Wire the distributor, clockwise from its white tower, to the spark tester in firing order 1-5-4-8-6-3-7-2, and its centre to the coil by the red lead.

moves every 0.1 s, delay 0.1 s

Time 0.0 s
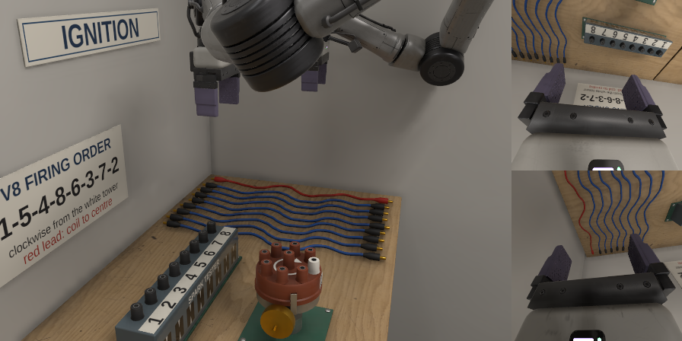C520 R535555548500600500469500405094e611537545 L481549466500600500469500405094e502508387

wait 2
R500502498500501500500
R500504494500503499500e500501498
R499506490500506499500e499501498
R499508487501508499500e499502497
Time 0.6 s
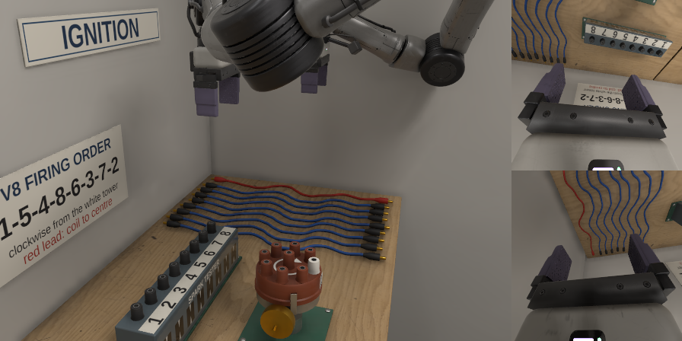C520 R535556546501600500466500406094e611537544 L481549466500600500469500405094e502508387

R499511484501510498500e499503495
R500513480501512498500e499503494
R500515477502514498500e500504493
R501516473502516499500e500505492
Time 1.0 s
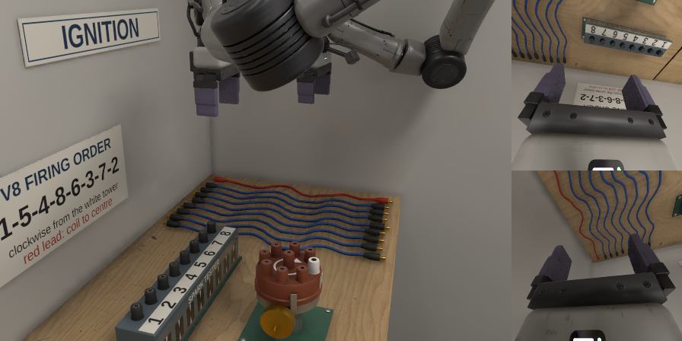C520 R534561539504600502450503413094e611538542 L481549466500600500469500405094e502508387

R501517470502517499500e499505492
R503518467502518498500e499505491
R504519465502519499500e499505490
R505519463503520500500e500505489
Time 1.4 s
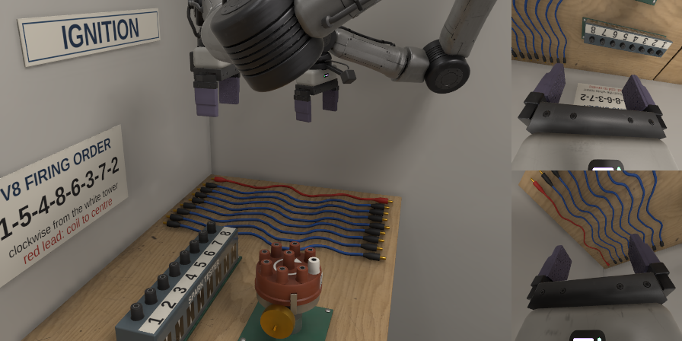C520 R535569525507600504429508430094e611540539 L481549466500600500469500405094e502508387

R507519462503521500500e500506489
R509519460503522500500e500506489
R510518459503522500500e500505488
R512516459503522501500e500505488
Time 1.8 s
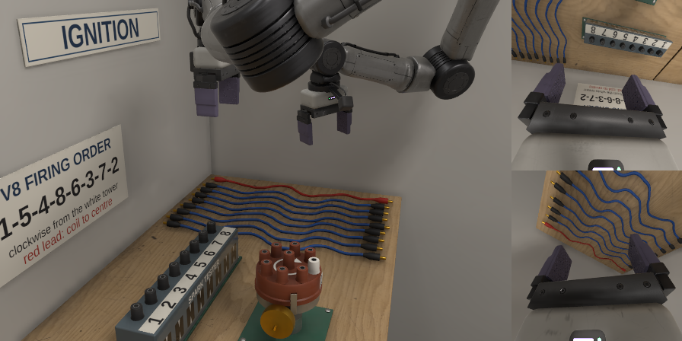C520 R539577508508599507411510456094e611543534 L481549466500600500469500405094e502509387

R513515459503522502500e501505489
R515514459503521502500e501505489
R516513460502520503500e501504489
R516512463502520503500e502504490
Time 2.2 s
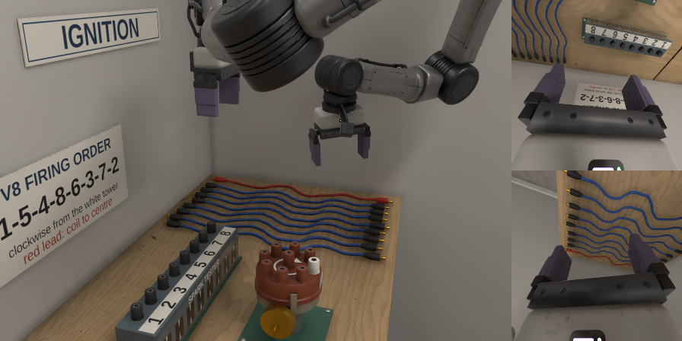C520 R544584490508599509401509487094e610545528 L481549466500600500469500405094e502508387

R517510465501519503500e502504490
R517509467501518503500e502503490
R517508470501516502500e501503491
R515506473500514502500e501503492
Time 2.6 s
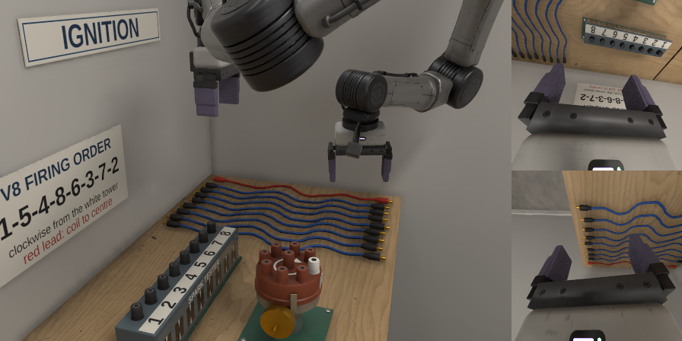C520 R552588475506599509401505515094e611547524 L481549466500600500469500405094e502508387

R514504475500513503500e501503493
R513503479500512502500e501502494
R511503483500510502500e501501495
R509503487500507501500e501501496
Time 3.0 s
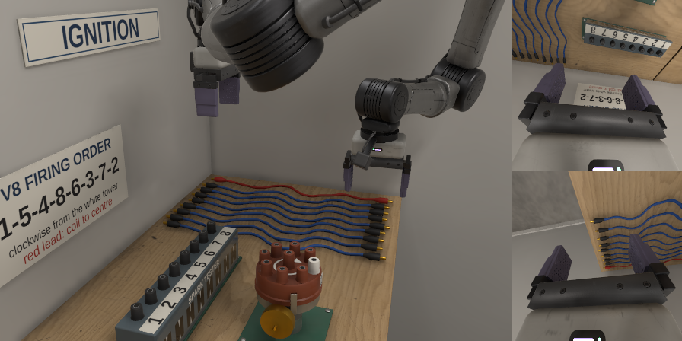C520 R558590465504600509406501534094e612548521 L481549466500600500469500405094e502509387

R507502490499505501500e501501497
R504501493499504501500e500500498
hold
hold
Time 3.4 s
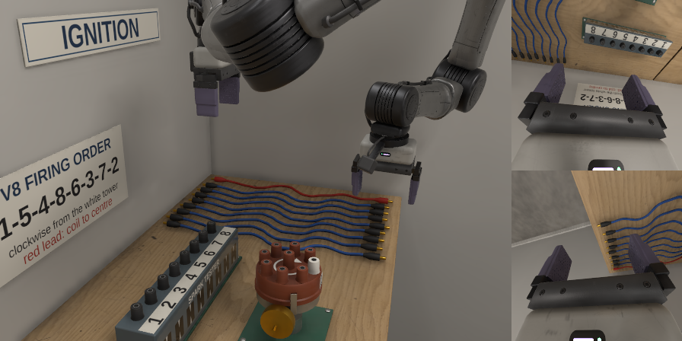C520 R560591461503600508409500541094e612548519 L481549466500600500469500405094e502508387

R500500500
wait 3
L501501499501499500500
L502503498502498499500e504507497
L504505496502496498500e508512495
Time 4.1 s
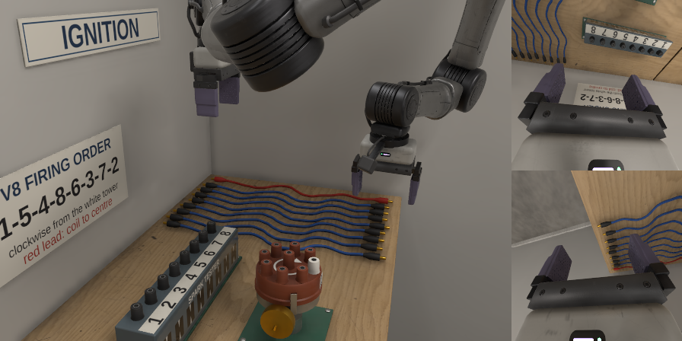C520 R560591461503600508409500541094e612548519 L481549466500600501469501405094e502509387

L505506495503494498500e511516493
L505508493504491498500e514519490
L505510489505489497500e517522487
L505511485505488496500e521525485
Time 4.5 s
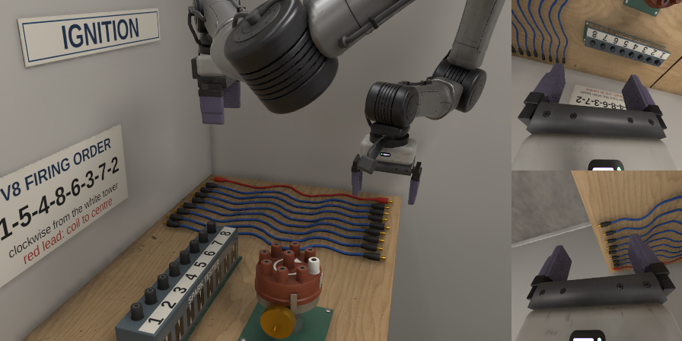C520 R560591461503600508409500541094e612548519 L483552464503600505478506403094e506515384

L505513480505486496500e525526483
L505515475505483496500e529527480
L504516470504481497500e532527478
L503518464503480497500e535526477
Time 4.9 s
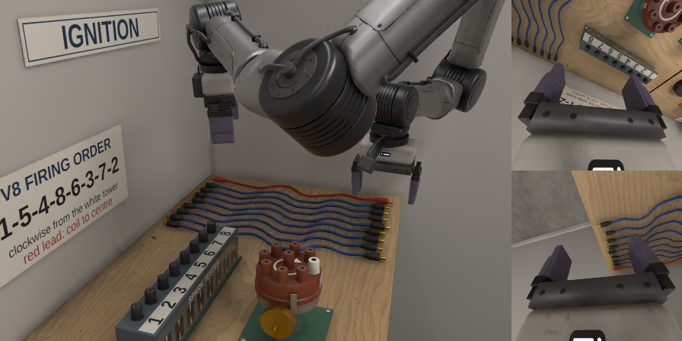C520 R560591461503600508409500541094e612548519 L485557455507599514500514401094e517526376

L503519457501479497500e538524475
L504519451500478498500e540522474
L505519446499476498500e542519474
L507519441497476498500e543515473
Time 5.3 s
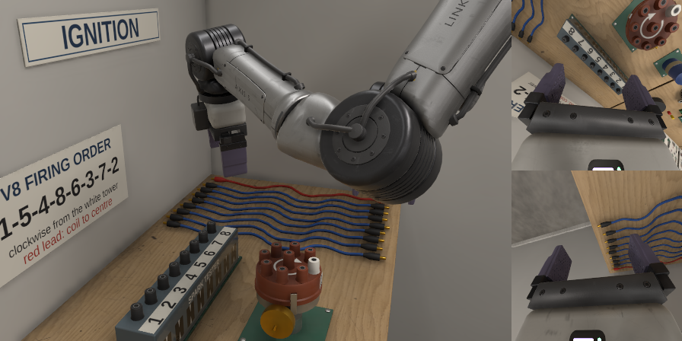C520 R560591461503600508409500541094e612548519 L487565437505598519532516407094e534537365

L508518438495477499500e543511474
L510516437494477500500e542508474
L512513437493478500500e540504475
L514510437492480500500e538501476
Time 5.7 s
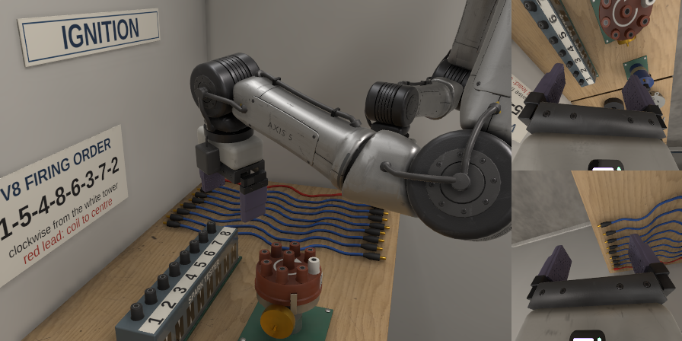C520 R560591461503600508409500541094e612548519 L490573410501599515564511424094e553542353

L514507440492482501500e535499478
L514505446492484501500e531498481
L514502452492486501500e527496484
L512500459493488501500e522495486
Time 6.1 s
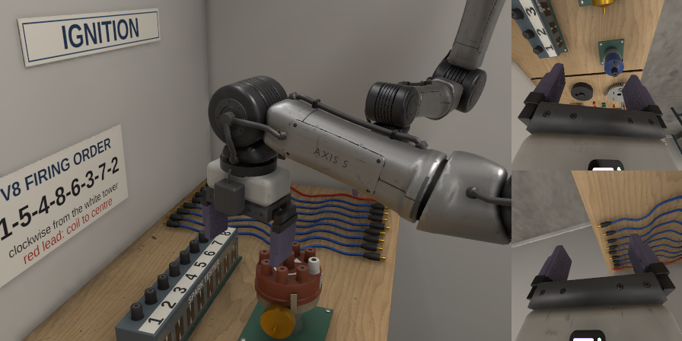C520 R561591461503600508409500541094e612548519 L496576384497600503583504444094e568542343

L510499467494491501500e517496489
L508499475495493501500
L506499485497495500500
L503499493
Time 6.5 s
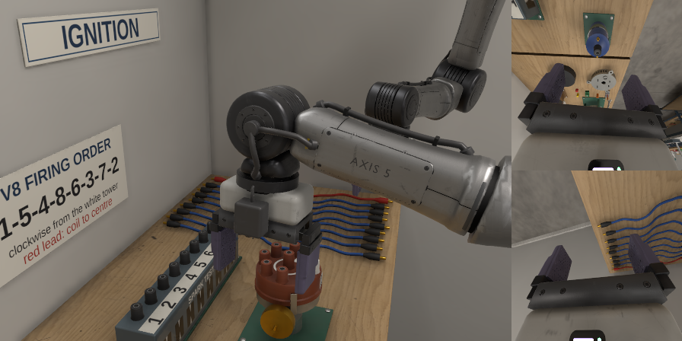C520 R560591461503600508409500541094e612548519 L501576368496600493590501457094e577540338

hold
L499500500
hold
hold
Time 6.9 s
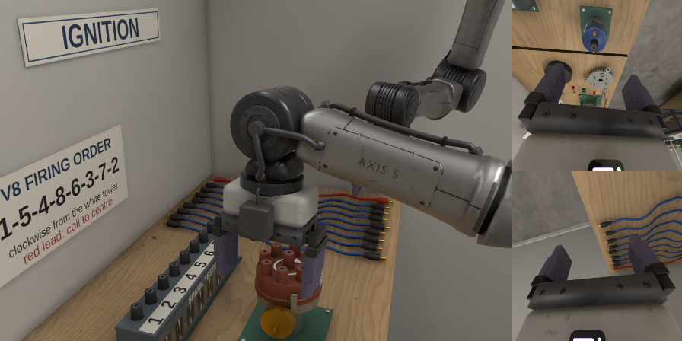C520 R560591461503600508409500541094e612548519 L502576367497600493591500458094e577540337

B500500498
B502500494
B504500487
B506500479
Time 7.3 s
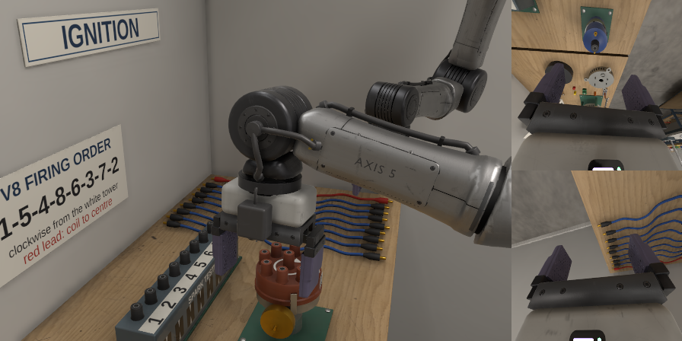C520 R561591461503600508409500541094e613548519 L501576367497600492590500457094e576540338

B507500472
B509500466
B511501459
B513502453
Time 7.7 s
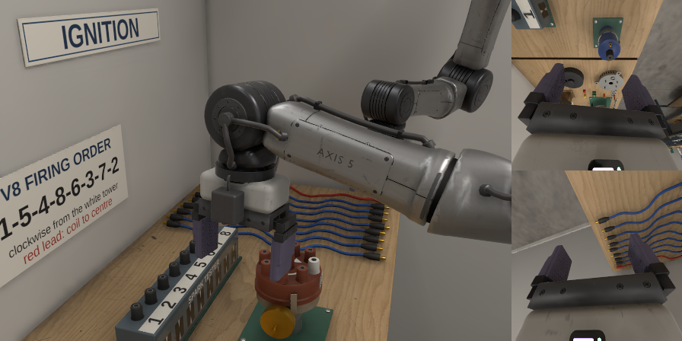C520 R560591466504600507413500548094e616548520 L493576377496600493587500450094e566540342

B516502448
B518502442
B519504437
B520506433
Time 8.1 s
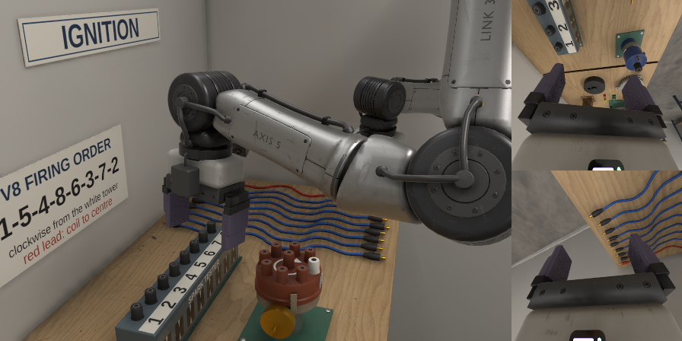C520 R559591475505600507421500562094e623548519 L478576398495600493578500437094e545540351

B522507429
B523508425
B524510422
B524512420
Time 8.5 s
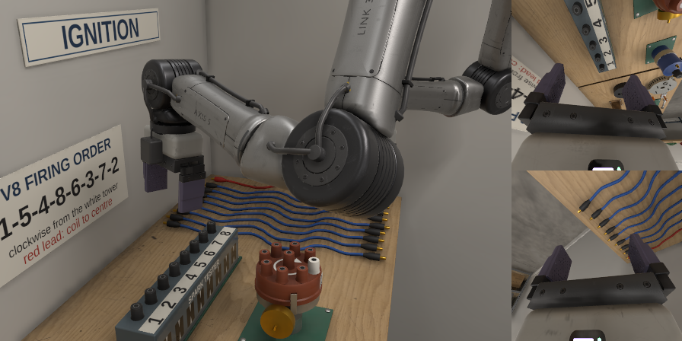C520 R558591486506600505436500577094e630548515 L463576428494600495563500422094e518540368

B524514418
B524516417
B523518417
B521519417
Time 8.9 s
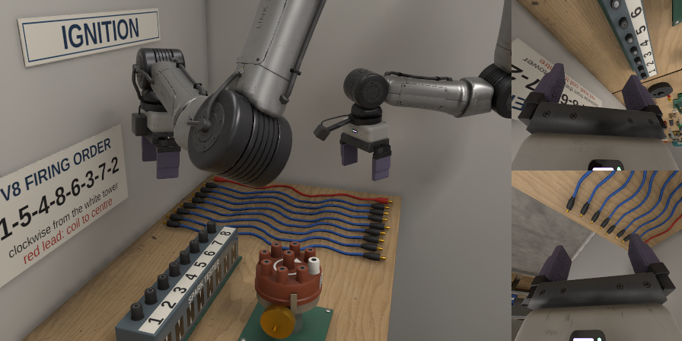C520 R558591496508600504457500590094e635548507 L452576464492600496541500409094e490540392

B520519417
B519520418
B516521421
B514521424
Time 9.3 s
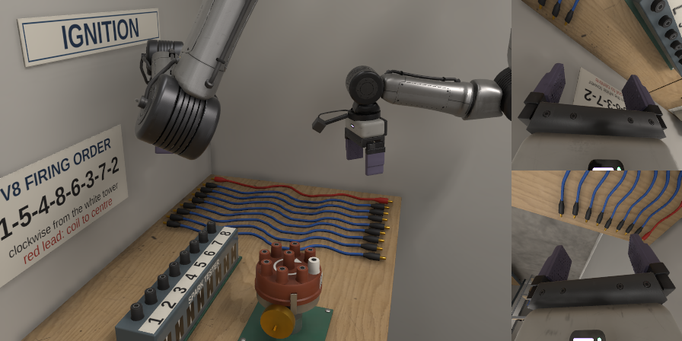C520 R560591504508600502482500598094e637548494 L449576499492600498517500401094e468540420

B512520426
B510520430
B508519434
B507517439
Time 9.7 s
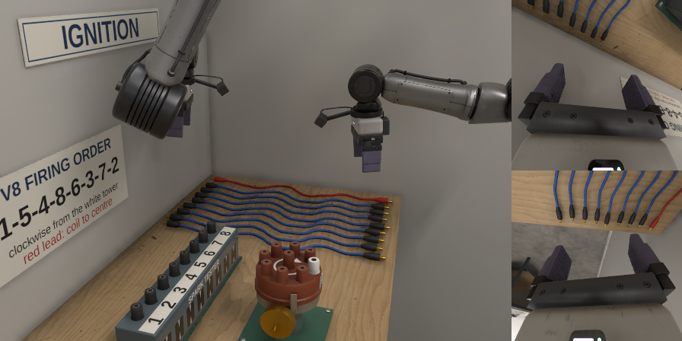C520 R562591507508600500504500600094e635548480 L453576527492600500495500400094e453540446

B506515444
B504514449
B502512455
B502510461
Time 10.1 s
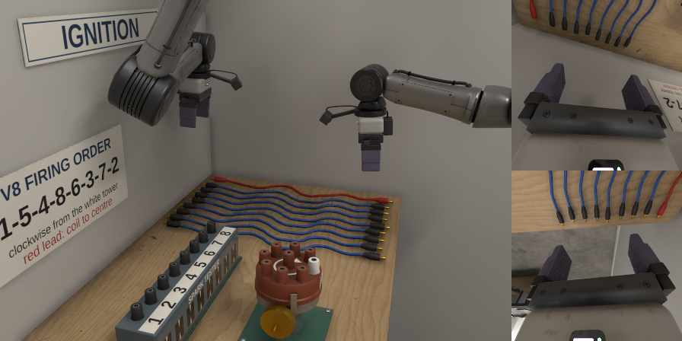C520 R565591508508600498521500598094e632548468 L460576546492600502477500403094e447540466

B502508468
B501506475
B500504482
B500502488
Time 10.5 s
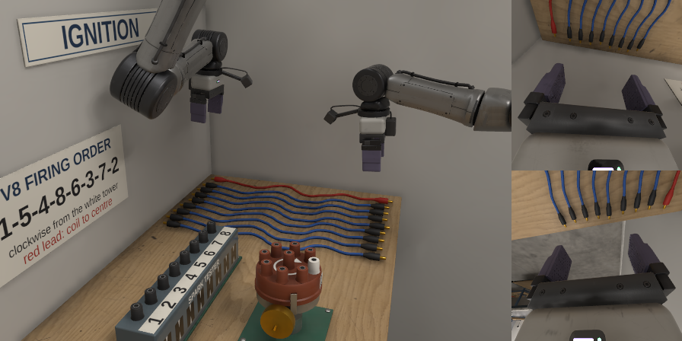C520 R566591507508600498531500595094e629548461 L466576556492600503467500405094e445540478

hold
hold
hold
hold
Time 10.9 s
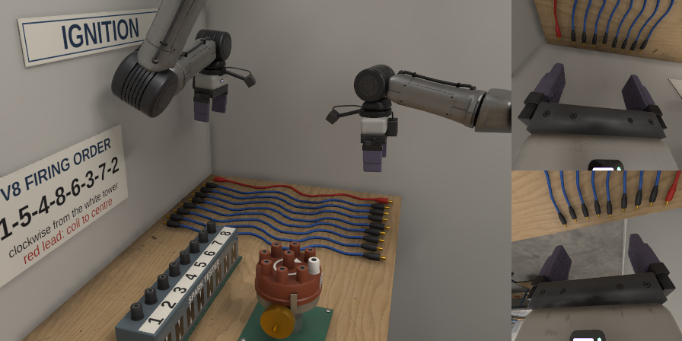C520 R567591506508600497533500594094e629548459 L468576558492600503465500406094e445540480

hold
hold
R500504500e500504500 L500504500e500504500
R500510500e500510500 L500510500e500510500
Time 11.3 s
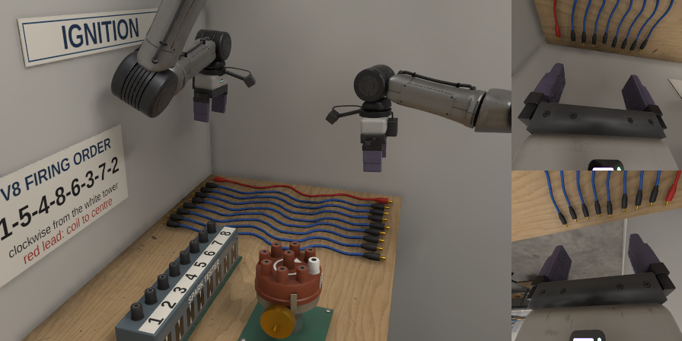C520 R567591506508600497533500594094e629548459 L468576558492600503465500406094e445540480

R500511500e500512500 L500511500e500512500
R500506500 L500506500
hold
R500500500
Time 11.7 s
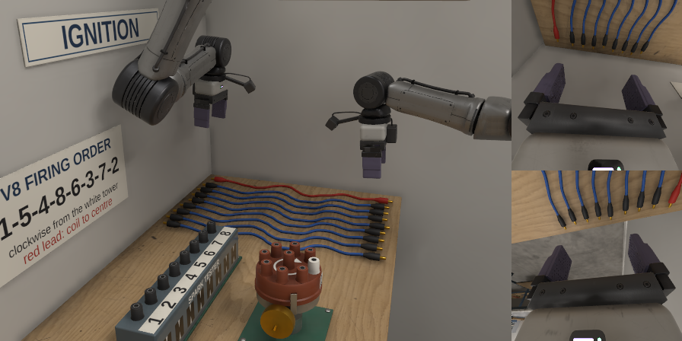C520 R567594506508600497533500594094e629552459 L468579558492600503465500406094e445544480

hold
hold
R500503500502502501460 L498505498501500499460
R500507500504504502460e497502486 L495510496501501499460
R500514499505506503460e493504477 L491519491502501499460
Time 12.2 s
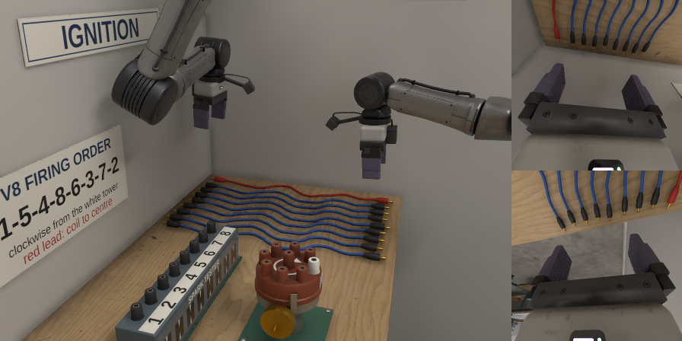C520 R567595507507600499535498594094e629552459 L467581557493600504465501406094e445544479

R500519500506508502500e489504474 L487528487502500498500
R501525501504507500460e482503475 L484539483501499499460
R501530501501504499460e476503478 L482546482500499500460
R501532500498499498460e474504484 L483551482499499501460
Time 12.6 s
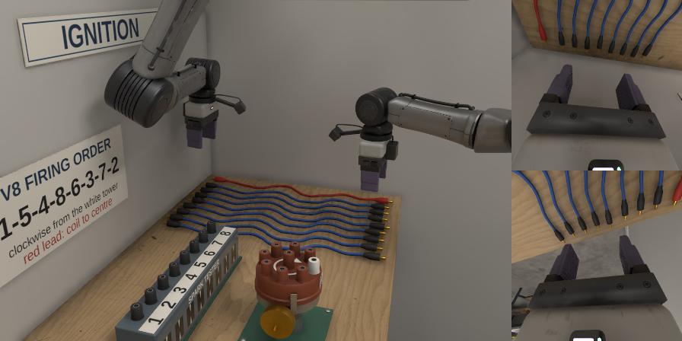C520 R567605507505600505544494589063e624554448 L462595551495600505466503406067e444543471

R502531500496495497467e475503491 L485551484498498501465
R502527500495493498500e481502497 L489544488499499502500
R501522500496492499500e490501503 L492535492499499502500
R500515500497493500500 L496525494
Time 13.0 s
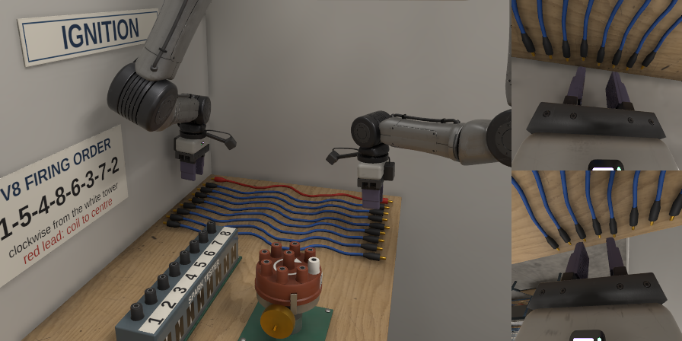C520 R567618507508600499537498593027e614555444 L456615545493600503467500406031e446544467

R500509500498495500500 L498515497
R500505500 L499507499
hold
hold
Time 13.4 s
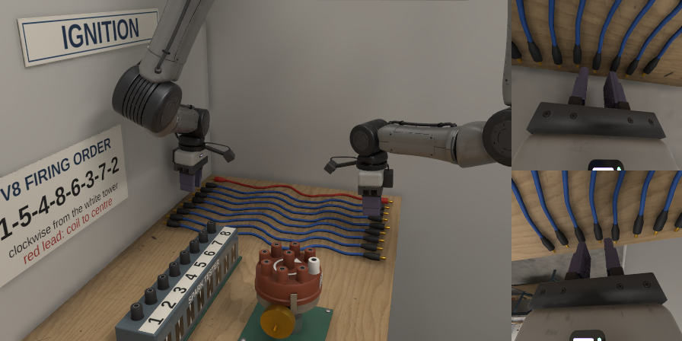C520 R568621506509600497531500595025e613555446 L455621544492600502468500405028e448545468

hold
hold
R500510500 L500511500
R500522501 L500522500500499500500
R500527501 L501527500
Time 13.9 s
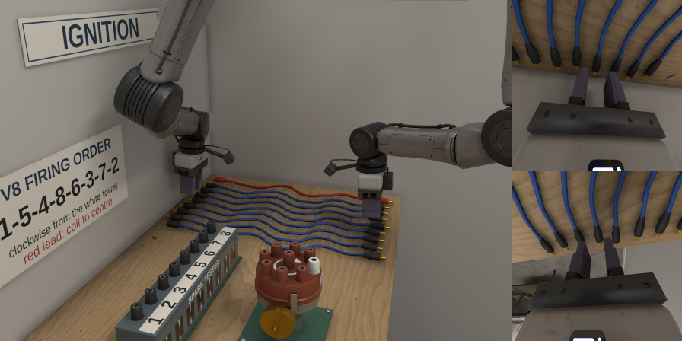C520 R568625506509600497532500595025e613555446 L454625544492600502468500405028e449545468

R500527501 L500527500
R500522500 L499522500
R500514500e500500505 L500514500
R500506500 L501507500
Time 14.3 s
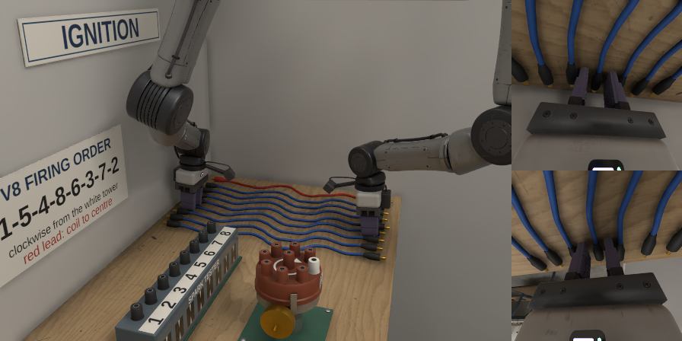C520 R568635507509600497532500595025e609555449 L454635544492600502468500405028e453547472

hold
hold
R500500500500500501475 L499500500500500500472
R500500500
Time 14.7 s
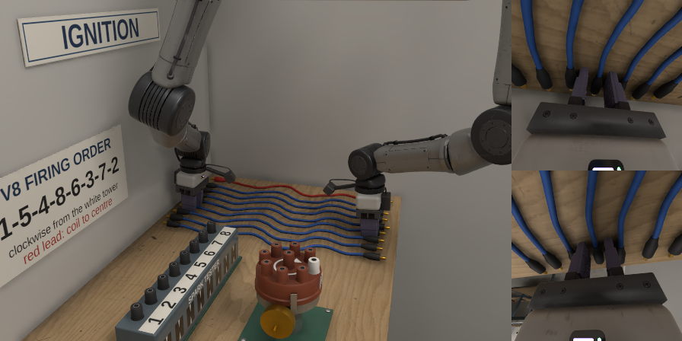C520 R568636507508600497532500595025e610555450 L455636544492600502468500405028e454548473

hold
hold
hold
hold
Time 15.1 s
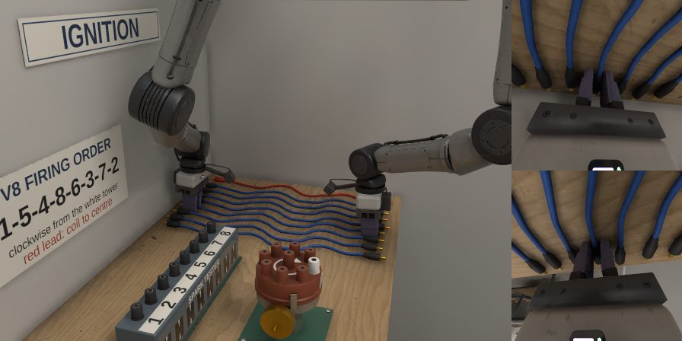C520 R568636507508600497532500595015e610555450 L454636544492600502468500405015e454548473

hold
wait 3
R499494500500500501500 L501493500500500499500
R499485499501500503500 L502485498500500498500
R496474495502500507500 L506474494499499494500
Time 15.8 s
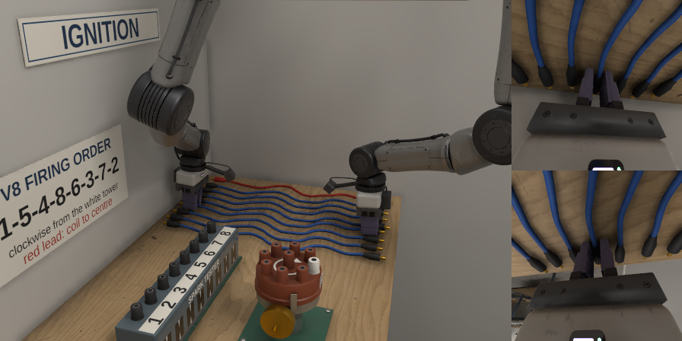C520 R567634507507600497532501595015e610555449 L455634544493600503468500405014e453548472

R493465489503500512500 L512465489498498489500
R488457478504500519500e526493464 L519457480498495483500e485487471
R484452467505500526500e532488456 L524453471498493478500
R480454457505500529500e532483450 L525455464498492475500
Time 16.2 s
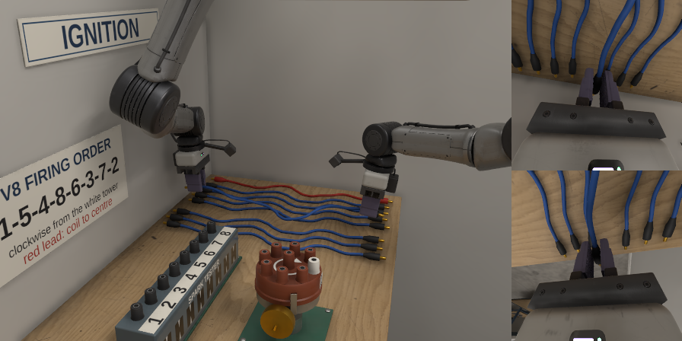C520 R563617500484599503531503595015e618554438 L461618538512599501474504404014e448544463

R477458452506500530500e529479449 L524459462498491475500
R474464449505500529500e526476452 L519464461499491477500
R472469446504501527500e522474456 L515470460499491479500
R470474444504501524500e517474461 L509476461499490481500
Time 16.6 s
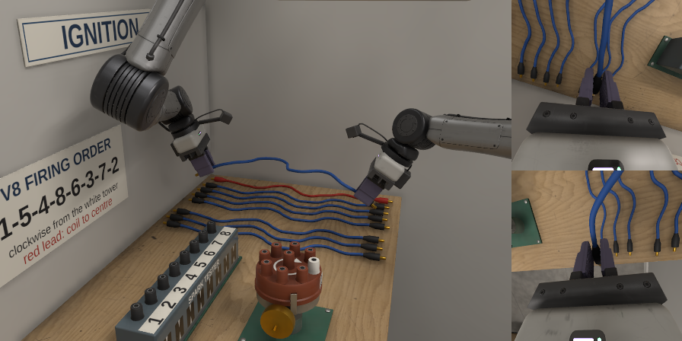C520 R553600479445583510529508595015e630545417 L470600521545589503489509401014e447537444

R470478443503501522500e513476465 L505480462499490484500
R469482443503502519500e508478470 L501484462499490486500
R468485443503504516500e503480474 L499488463499490487500
R468488443503505514500e498483476 L496492463499490488500
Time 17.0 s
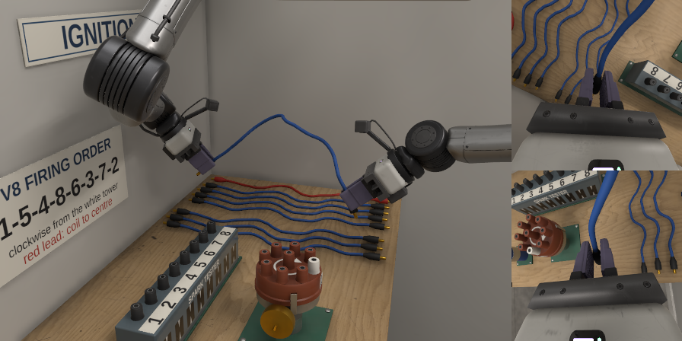C520 R540591454423562516529512595015e635535401 L472592504564577510506508400014e451528426

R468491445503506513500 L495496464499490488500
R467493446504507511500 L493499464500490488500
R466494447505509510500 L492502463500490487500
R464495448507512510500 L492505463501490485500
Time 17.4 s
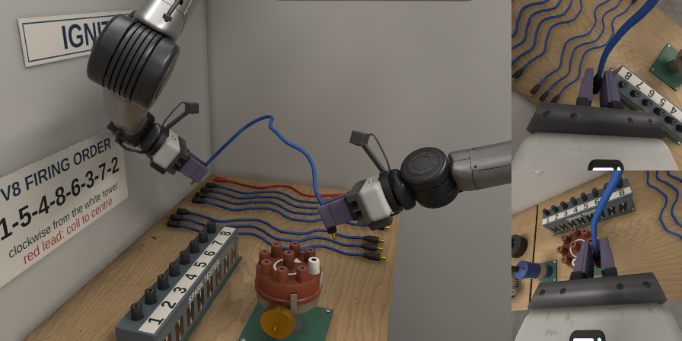C520 R525587430415546527536513592015e632528392 L469591489574564520522505403014e457520414

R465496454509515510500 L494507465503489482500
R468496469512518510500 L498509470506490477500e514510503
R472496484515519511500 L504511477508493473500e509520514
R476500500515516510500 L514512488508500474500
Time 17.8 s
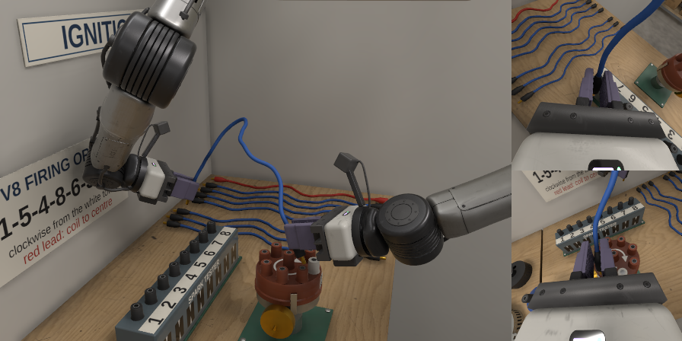C520 R511586413419526553556506583015e619529388 L467594474586537535538501407014e463519411

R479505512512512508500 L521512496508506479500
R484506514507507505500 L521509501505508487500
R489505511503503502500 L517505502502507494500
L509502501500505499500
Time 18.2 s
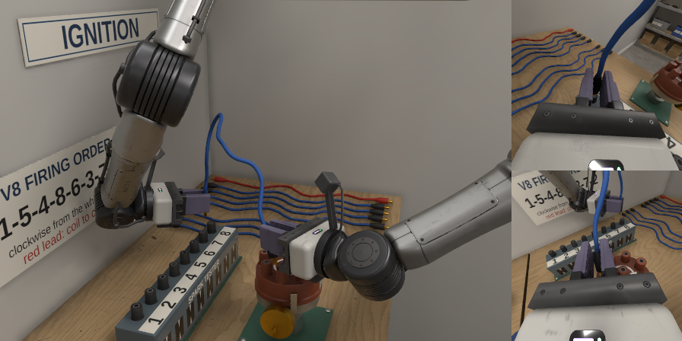C520 R502587416427509568568500573015e603535393 L475598472595509531531500405014e464529419

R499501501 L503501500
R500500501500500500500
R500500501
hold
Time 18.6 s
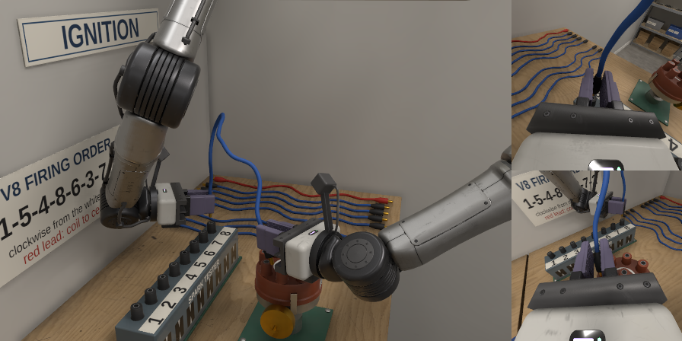C520 R502588417427509568568500573015e601536394 L476599472595509528529500404014e464529420

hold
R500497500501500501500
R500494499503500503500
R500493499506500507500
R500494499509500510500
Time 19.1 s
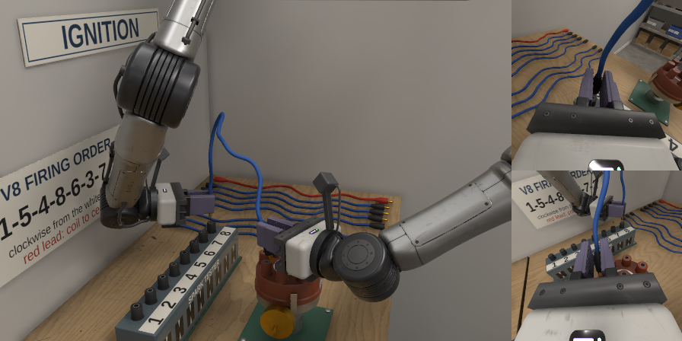C520 R502586417427504568568500573015e601536395 L476599472595509528529500404014e464529420

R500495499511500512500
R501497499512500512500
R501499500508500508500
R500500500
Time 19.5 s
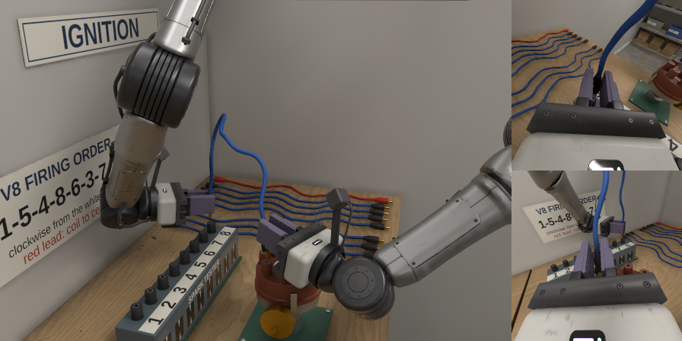C520 R502584417428481567568500573015e597540401 L476599472595509529529500404014e464529420

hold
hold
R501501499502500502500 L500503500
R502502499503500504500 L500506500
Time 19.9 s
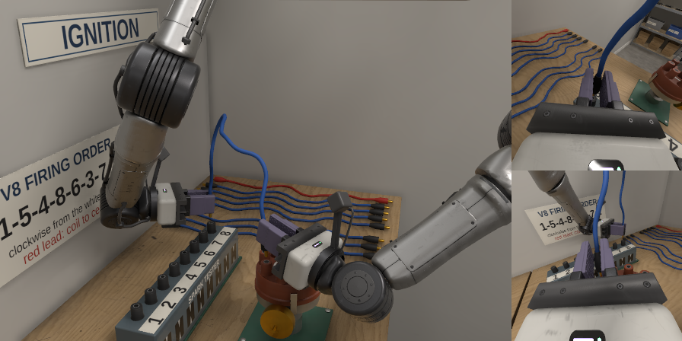C520 R502584416429479567568500573015e595541403 L476599472595509529529500404014e464529420

R501504500502500503500 L500508500
R500506500 L500508500
R500507499 L500506499
R500505500 L500505500
